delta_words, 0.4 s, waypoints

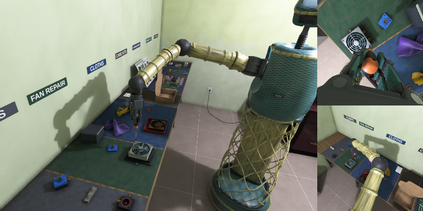R -104 619 944, 0 100 -1, -41 0 91, 30. Base. Camera 858, 3 48 88, 100 -6 0

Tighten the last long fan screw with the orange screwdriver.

R right 1 down 8 cw 16 close 30 B500500500
